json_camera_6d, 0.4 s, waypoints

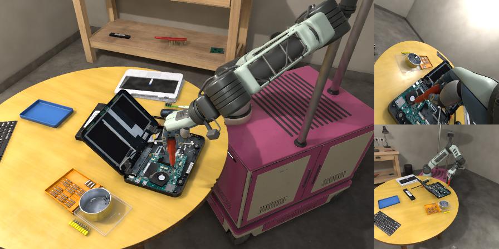R -32 50 826, -9 68 72, -98 -18 4, 3, tips 14 33 104, 16 62 108, 5 34 54, -8 32 49, -18 32 45. Camera 1523, 0 -75 -66
{"arm": {"position": [-0.032, 0.050, 0.826], "rotation": [-0.156, 0.707, -0.690, -0.983, -0.177, 0.041], "gripper": 0.003, "thumb": [0.014, 0.033, 0.104], "index": [0.016, 0.062, 0.108], "middle": [0.005, 0.034, 0.054], "ring": [-0.008, 0.032, 0.049], "little": [-0.018, 0.032, 0.045]}}

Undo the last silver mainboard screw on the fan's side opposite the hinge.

{"arm": {"position": [-0.033, 0.051, 0.827], "rotation": [0.025, 0.711, -0.703, -0.994, -0.059, -0.095], "gripper": 0.000, "thumb": [0.015, 0.045, 0.099], "index": [0.016, 0.050, 0.106], "middle": [0.004, 0.034, 0.053], "ring": [-0.008, 0.032, 0.050], "little": [-0.018, 0.032, 0.046]}}
